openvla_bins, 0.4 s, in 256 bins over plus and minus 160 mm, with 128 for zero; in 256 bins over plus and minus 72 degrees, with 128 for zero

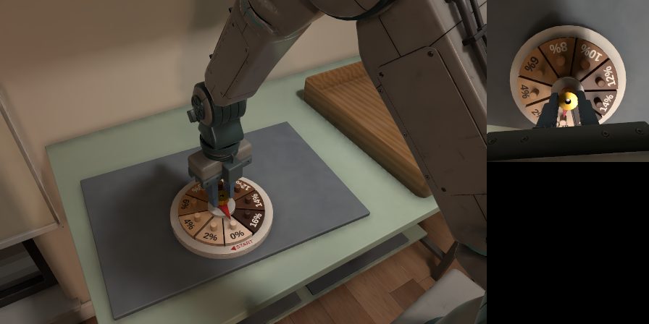R -43 66 755, -3 73 68, 77 -42 48, 27. Base. Camera 639, 3 -73 -69

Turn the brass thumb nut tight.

128 128 128 126 195 191 1 128 128 128
